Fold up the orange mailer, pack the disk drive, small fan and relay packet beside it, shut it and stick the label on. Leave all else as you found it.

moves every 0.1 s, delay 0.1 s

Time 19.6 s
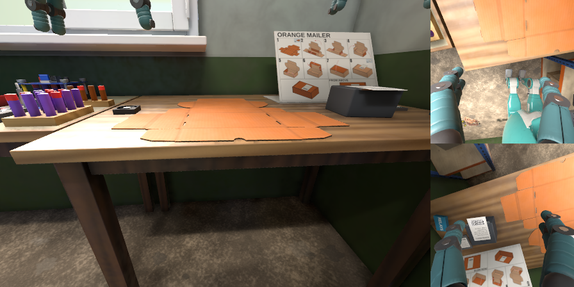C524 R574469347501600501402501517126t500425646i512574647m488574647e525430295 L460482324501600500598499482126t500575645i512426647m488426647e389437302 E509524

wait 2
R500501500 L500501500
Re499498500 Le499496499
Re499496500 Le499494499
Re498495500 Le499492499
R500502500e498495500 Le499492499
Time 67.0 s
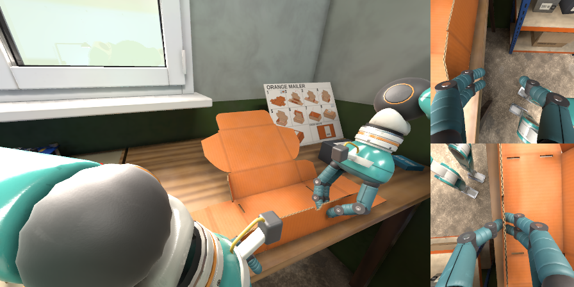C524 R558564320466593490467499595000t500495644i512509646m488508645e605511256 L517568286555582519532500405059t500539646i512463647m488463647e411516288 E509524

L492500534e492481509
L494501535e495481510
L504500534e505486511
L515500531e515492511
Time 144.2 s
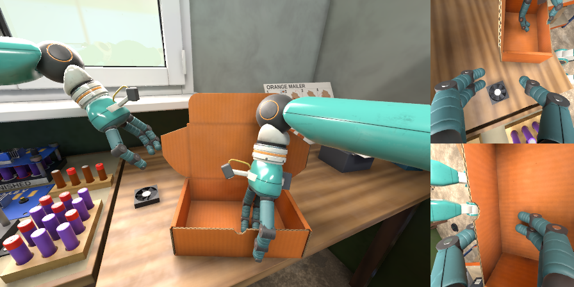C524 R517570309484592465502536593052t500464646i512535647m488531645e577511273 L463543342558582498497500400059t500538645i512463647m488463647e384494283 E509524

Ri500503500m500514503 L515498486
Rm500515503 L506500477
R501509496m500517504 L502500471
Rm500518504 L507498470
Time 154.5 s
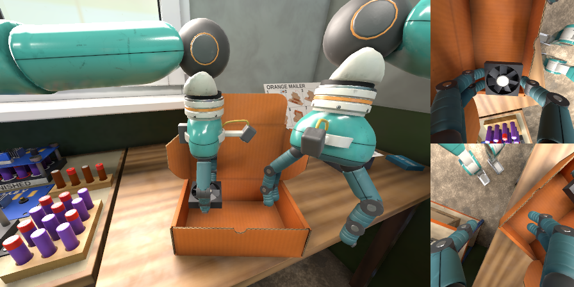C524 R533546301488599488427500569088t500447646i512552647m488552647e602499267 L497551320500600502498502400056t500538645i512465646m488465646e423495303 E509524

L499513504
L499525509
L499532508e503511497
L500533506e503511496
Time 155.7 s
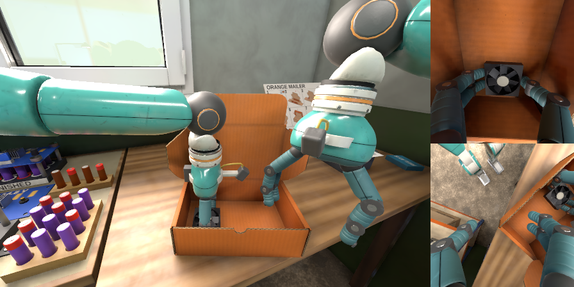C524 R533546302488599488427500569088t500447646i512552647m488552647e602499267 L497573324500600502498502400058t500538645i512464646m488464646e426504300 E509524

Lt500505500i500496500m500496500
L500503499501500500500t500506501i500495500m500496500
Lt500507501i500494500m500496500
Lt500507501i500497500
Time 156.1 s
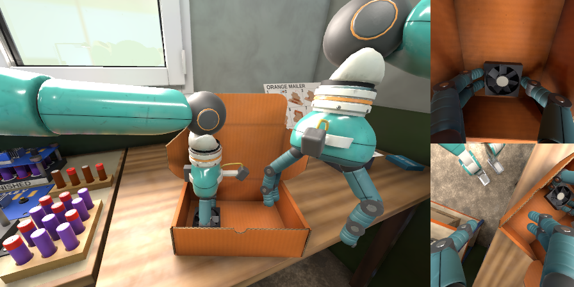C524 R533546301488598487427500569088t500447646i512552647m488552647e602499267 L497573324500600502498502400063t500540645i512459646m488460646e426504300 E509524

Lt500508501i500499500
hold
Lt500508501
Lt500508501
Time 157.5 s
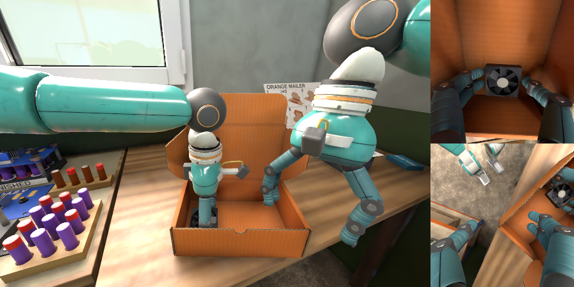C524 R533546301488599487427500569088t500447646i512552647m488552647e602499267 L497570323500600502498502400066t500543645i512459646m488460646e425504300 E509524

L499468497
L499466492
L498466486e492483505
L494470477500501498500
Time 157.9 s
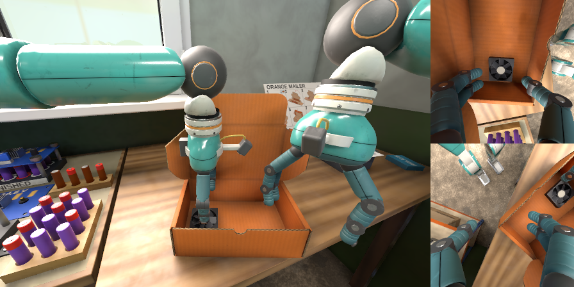C524 R533546302488599488427500569088t500447646i512552647m488552647e602499267 L496556321500600503498503400067t500543645i512458646m488459646e423498302 E509524

L488477470500502496500
L483483465500502495500
L482485463501502495500
L484487465500502495500
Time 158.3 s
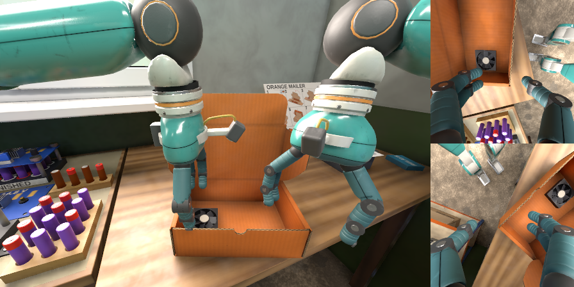C524 R533546302488598487427500569088t500447646i512552647m488552647e602499267 L491546308507600504496504400067t500543645i512458646m488459646e414494301 E509524

L487489471500502496500
L492494483
L497498495499500499500
L500501500
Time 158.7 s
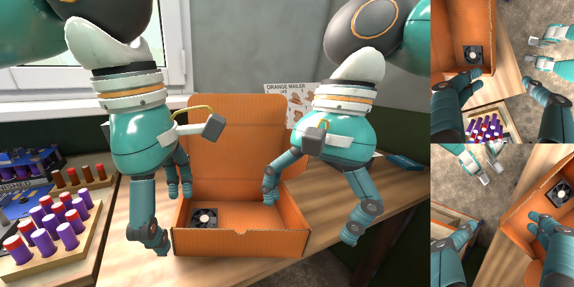C524 R533546302488599488427500569088t500447646i512552647m488552647e602499267 L486542298512599505494505400067t500543645i512458646m488459646e405494297 E509524

hold
hold
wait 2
R499501500500498501500
R498501499501496503500e500507496
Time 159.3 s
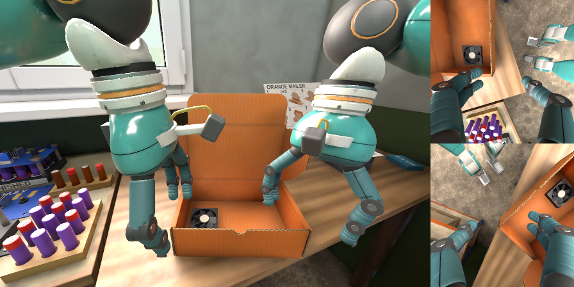C524 R533546302488599488427500569088t500447646i512552647m488552647e602499267 L486543298512599504494505400067t500543645i512458646m488459646e404494297 E509524

R497501498502493505500e501513493
R497502497504491506500e501516490 L500500500
R497502497505489507500e502520486
R498501497507486509500e502523482
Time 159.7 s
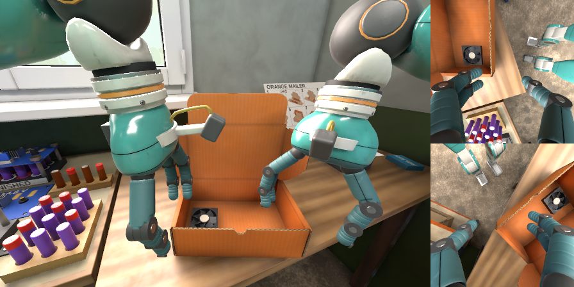C524 R531547301483598489421493561088t500447646i512552647m488552647e602503264 L486543298512599504494504400067t500543645i512458646m488459646e404494297 E509524

R500503497509485510500e502527478
R504502497510485510500e502529474
R508502498512485509500e501530470
R513502498514485508500e500530465
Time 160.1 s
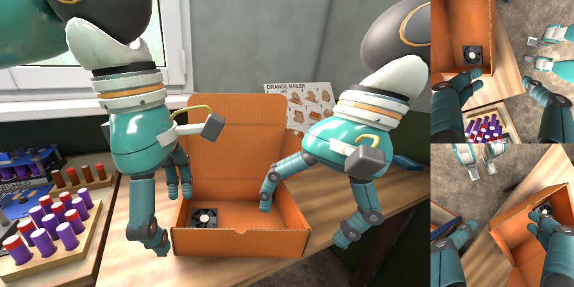C524 R531547300471596496412475541088t500447646i512552647m488552647e603514255 L486542298512599504494504400067t500543645i512458646m488459646e404494297 E509524

R519503497516486506500e500530460
R527504496517488504500e500529456
R534506494517489501500e499528453
R541507492517490497500e497524451
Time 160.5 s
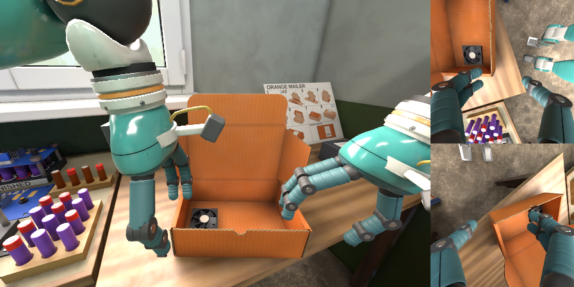C524 R539548299461591511410459515088t500447646i512552647m488552647e603528238 L486543298512599504494504400067t500543645i512458646m488459646e404494297 E509524

R547508488517492494500e496521449
R552508483515493491500e495517447
R555510477513494488500e494513447
R557508473511495485500e493508449
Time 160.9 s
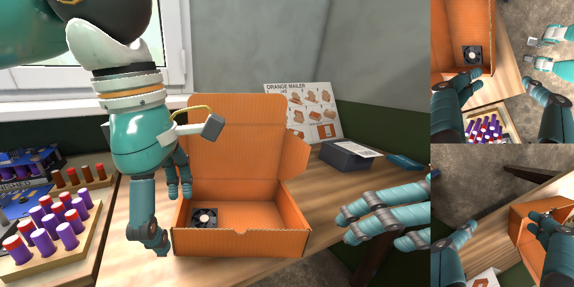C524 R560551294465589529406465494088t500447646i512552647m488552647e601537215 L486543298512599504494504400067t500543645i512458646m488459646e404494297 E509524

R557508468507496484500e493505451
R554506466505496483500e492501455
R550505464503496483500e492499458
R545502464500496483500e492497463
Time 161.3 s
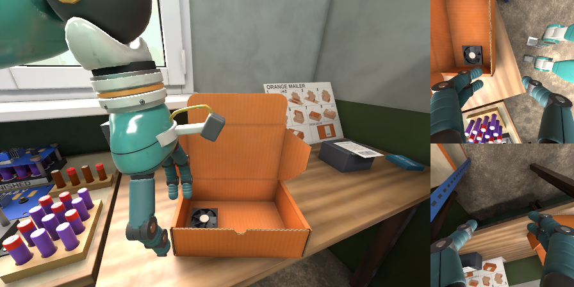C524 R585555281484591539402489485088t500447646i512552647m488552647e597539193 L486542298512599504494505400067t500543645i512458646m488459646e404494297 E509524

R539500466499497485500e493496468
R532499470498498487500e494495473
R525500474497498490500e495496479
R518498481498499492500e496497485
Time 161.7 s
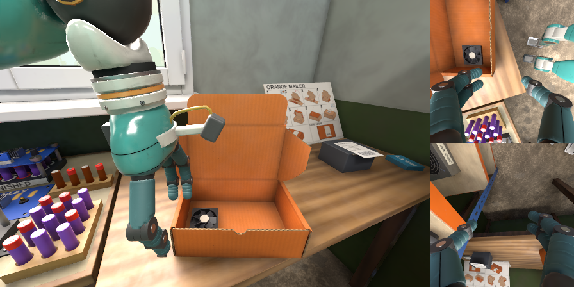C524 R603556266503593537402510481088t500447646i512552647m488552647e594538179 L486543298512599504494504400067t500543645i512458646m488459646e404494297 E509524

R511500488498499495500e498498490
R504499495
R501499499
hold
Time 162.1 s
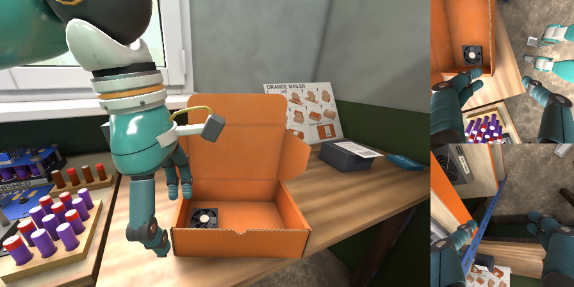C524 R608555260509593535404518479088t500447646i512552647m488552647e593536174 L486543298512599504494505400067t500543645i512458646m488459646e404494297 E509524

hold
hold
Re490508505
Re479516513
Re473520518
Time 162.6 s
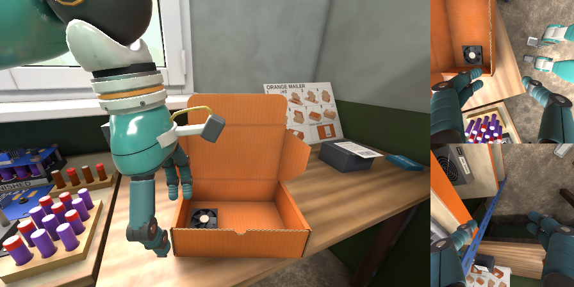C524 R608555260509593535404518479088t500447646i512552647m488552647e592538175 L486543298512599504494505400067t500543645i512458646m488459646e404494297 E509524

Re471519521
Re472517522
Re473514522
Re482509515
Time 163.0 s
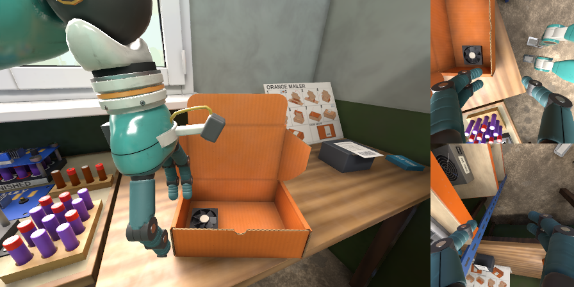C524 R608555260509593536404517479088t500447646i512552647m488552647e580545184 L486543298512599504494505400067t500543645i512458646m488459646e404494297 E509524

hold
hold
hold
B500500502
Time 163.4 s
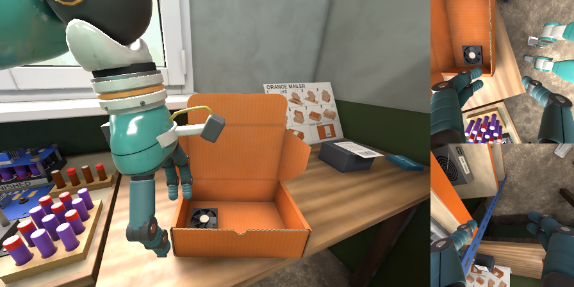C524 R608555260509593535404518479088t500447646i512552647m488552647e575548188 L486543298512599504494504400067t500543645i512458646m488459646e404494297 E509524

B501500511
B502499526
B503497541
B503497553
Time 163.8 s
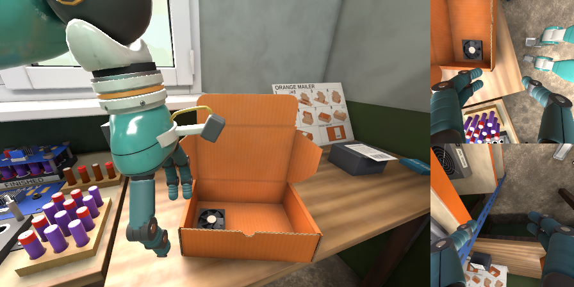C524 R608555260509593535404518479088t500447646i512552647m488552647e575548186 L486543298512599504494505400067t500543645i512458646m488459646e406494298 E509524

B504497563
B504496569
B504496572
B504496571
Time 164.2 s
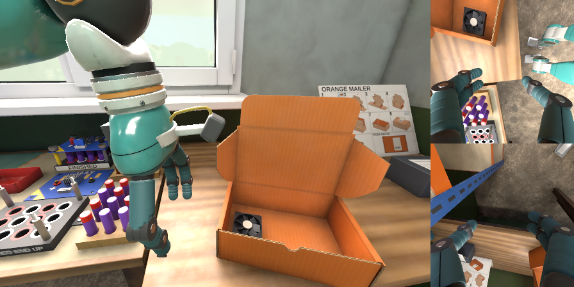C524 R608555260509593535404518479088t500447646i512552647m488552647e575547185 L486543298512599504494504400067t500543645i512458646m488459646e407494299 E509524

B504496567
B504497559
B503497548
B502498535
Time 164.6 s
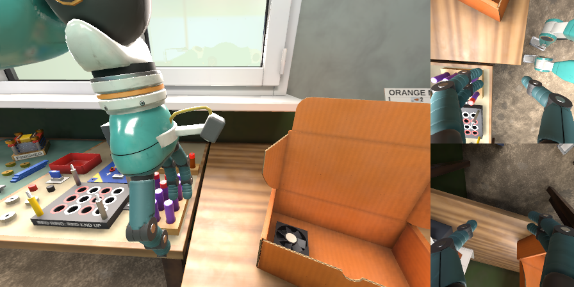C524 R608555260509593535404518479088t500447646i512552647m488552647e575548186 L486543298512599504494505400067t500543645i512458646m488459646e406494298 E509524

B501499520
B501499508
B500496506
B500492512
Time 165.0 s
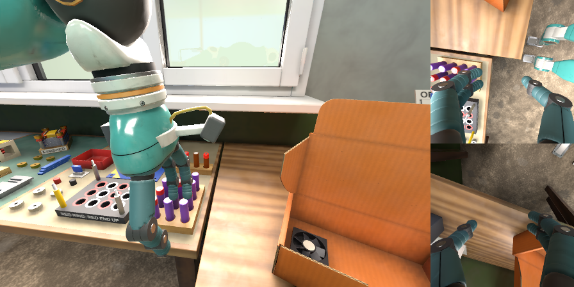C524 R608555260509593535404518479088t500447646i512552647m488552647e575547188 L486543298512599504494505400067t500543645i512458646m488459646e404494297 E509524

B501486520
B502481527
B502477534
B502473540
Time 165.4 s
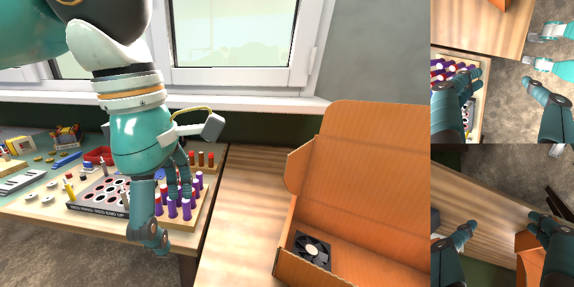C524 R608555260509593535404518479088t500447646i512552647m488552647e574547187 L486543298512599504494505400067t500543645i512458646m488459646e404494298 E509524

B502470545
B503468549
B503466552
B503464554
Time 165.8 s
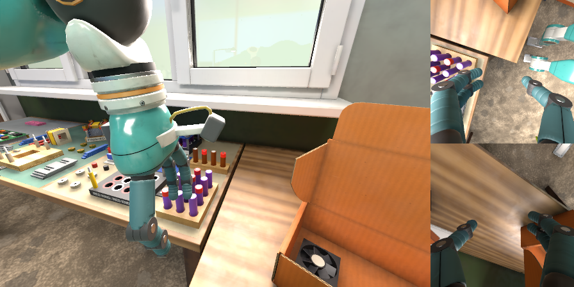C524 R608555260509593535404518479088t500447646i512552647m488552647e573548187 L486543298512599504494505400067t500543645i512458646m488459646e404494299 E509524

B503463556
B504463556
B504464554
B503466551
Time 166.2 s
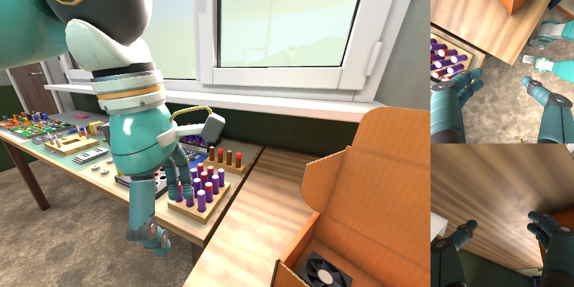C524 R608555260509593535404518479088t500447646i512552647m488552647e573548187 L486543298512599504494505400067t500543645i512458646m488459646e404494299 E509524

B503468549
B502470545
B502473540
B502477534
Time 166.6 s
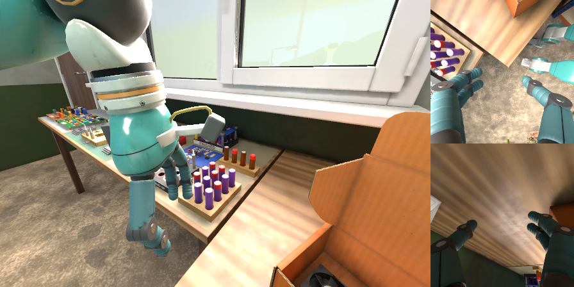C524 R608555260509593535404518479088t500447646i512552647m488552647e574547187 L486543298512599504494505400067t500543645i512458646m488459646e404494298 E509524

B501482527
B501487520
B501492513
hold
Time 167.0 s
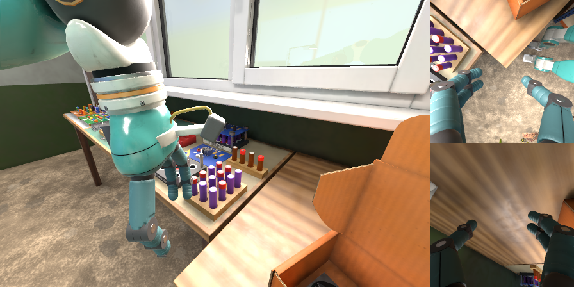C524 R608555260509593535404518479088t500447646i512552647m488552647e575547188 L486543298512599504494505400067t500543645i512458646m488459646e404494297 E509524

hold
hold
hold
hold
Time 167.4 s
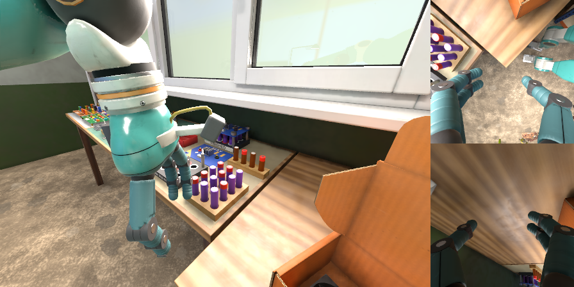C524 R608555260509593535404518479088t500447646i512552647m488552647e576548188 L486543298512599504494505400067t500543645i512458646m488459646e405494297 E509524

E499500
E485502
E458505
E424509
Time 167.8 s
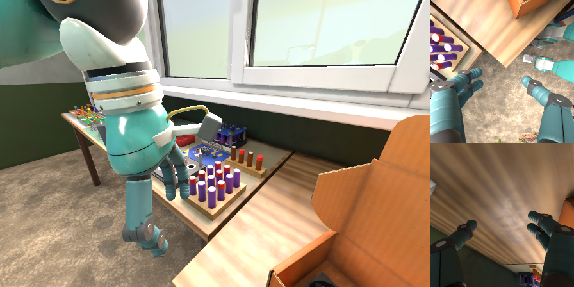C524 R607555263508593535405518476088t500447646i512552647m488552647e577547190 L484543297512599504497505400067t500543645i512458646m488459646e402494294 E508524

E393512
E371515
E364516
E371515
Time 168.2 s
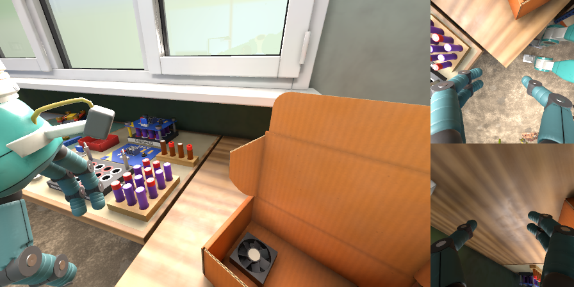C527 R583554308492593535425518437088t500447646i512552647m488552647e587547229 L457542284509599509541505409067t500543645i512458646m488459646e385493245 E481527

E393512
E426508
hold
hold
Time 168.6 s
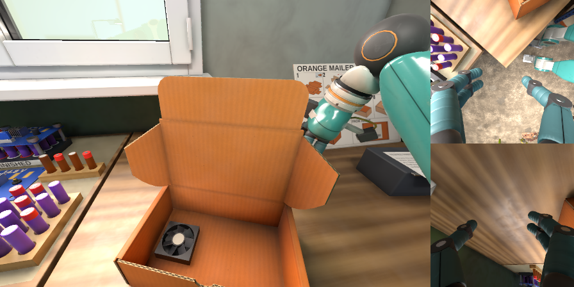C530 R542553337477593529459518410088t500447646i512552647m488552647e580546267 L439541261504599512576505435067t500543645i512458646m488459646e391492195 E456530

hold
hold
hold
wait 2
R513501510500505500500t500499500i500501500m500501500e515494505
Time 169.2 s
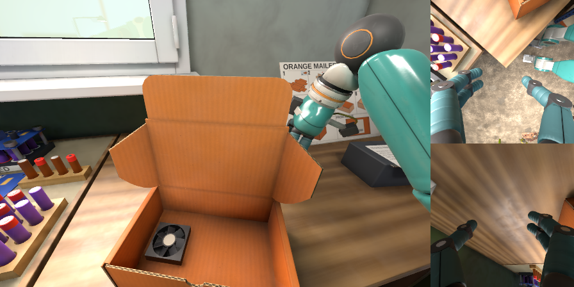C530 R539553338476593528462518409088t500447646i512552647m488552647e579546270 L438541259504599512578505438067t500543645i512458646m488459646e392492192 E454530

R527502520499510500500e531488511
R536502526499512500500e540482514
R539502528499513500500e543477514
R540502529499514500500e542473513
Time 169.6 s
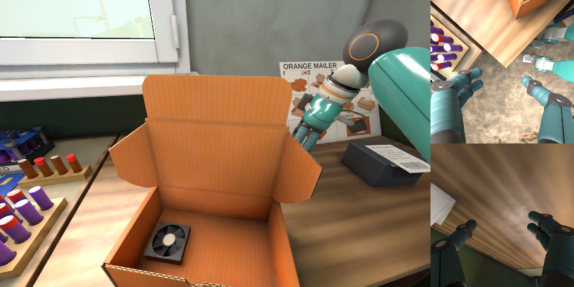C530 R551554347481594529450516415089t500446646i512553647m488553647e590541273 L438541259504599512578504438067t500543645i512458646m488459646e392492192 E454530

R540503529499514500500e532477511
R540502528499515500500
R540501527499515500500
R541499526499514500500
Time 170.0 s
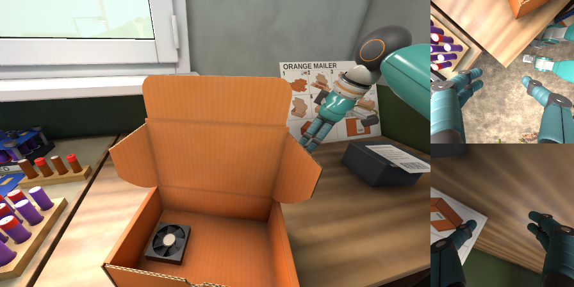C530 R568555359487594531432514428089t500446646i512553647m488553647e604532279 L438541259504599512578504438067t500543645i512458646m488459646e392492192 E454530

R543498524498515500500e505492513
R544495522497516500500e504491515
R544493520496515500500e505489518
R545491518495515500500e506486518
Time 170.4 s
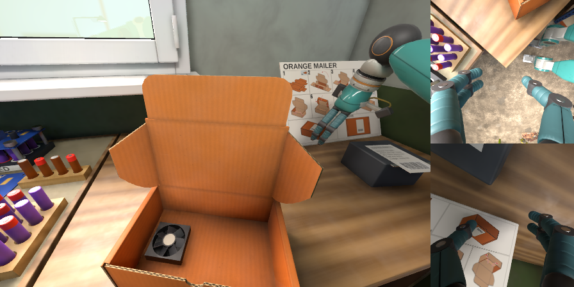C530 R588554369493596529418511444089t500446646i512553647m488553647e606528284 L438541259504599512578505438067t500543645i512458646m488459646e392492192 E454530

R546491516495516501500e513479517
R546490515496516501500e518474515
R547491512495515500500
R547491508495513500500
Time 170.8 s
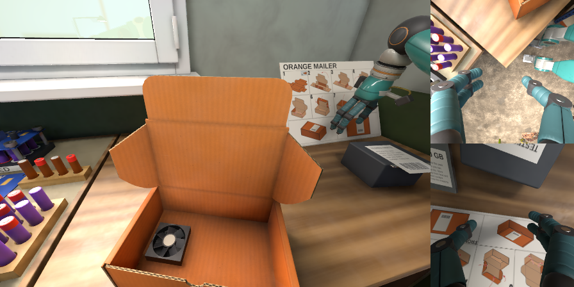C530 R608551376498598522407506464089t500446646i512553647m488553647e611519292 L438541259504599512578504438067t500543645i512458646m488459646e392492192 E454530

R548492504494512500500
R549494498493509501500
R549495494492507501500
R548496491492506500500
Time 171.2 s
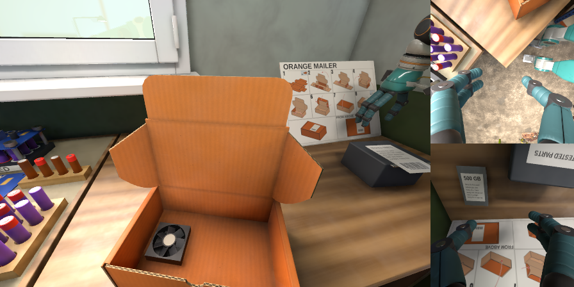C530 R629548376498599512402501479089t500446646i512553647m488553647e616510297 L438541259504599512578505438067t500543645i512458646m488459646e392492192 E454530

R545498489492505500500
R536503491493504501500
R526510494495503500500
R515520497
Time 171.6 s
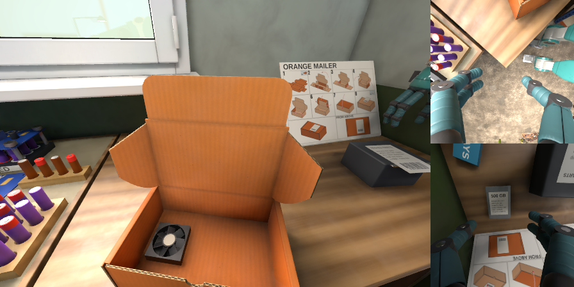C530 R647548371497600501401497486089t500446646i512553647m488553647e620499302 L438541259504599512578505438067t500543645i512458646m488459646e392492192 E454530

R506525498
R501518499
hold
hold
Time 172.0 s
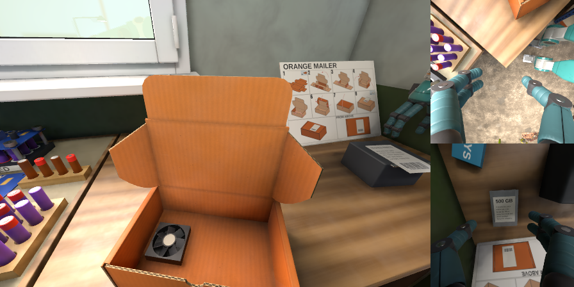C530 R649556371498600500401498486089t500446646i512553647m488553647e618499304 L438541259504599512578504438067t500543645i512458646m488459646e392492192 E454530

hold
hold
hold
R498511500
R496522499
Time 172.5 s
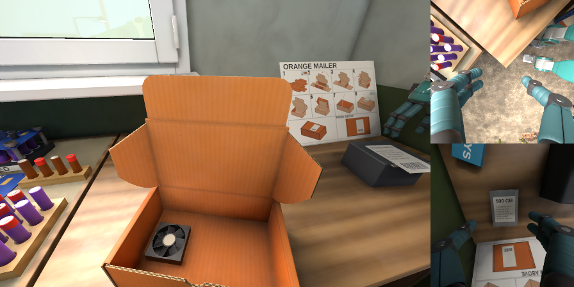C530 R649556371498600500401498486089t500446646i512553647m488553647e618500303 L438541259504599512578505438067t500543645i512458646m488459646e392492192 E454530

R496527498
R497526499
R499523500
R500520500
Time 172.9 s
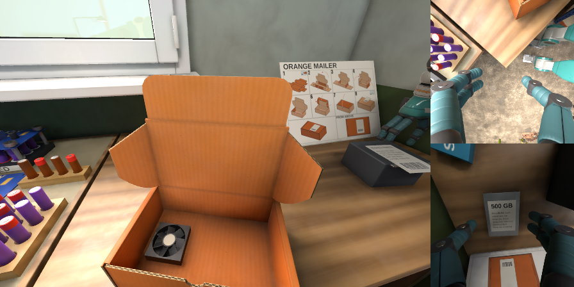C530 R648568370498600500401498486089t500446646i512553647m488553647e616504303 L438541259504599512578505438067t500543645i512458646m488459646e392492192 E454530

R500515500
R500511499
R501506500
R500502500
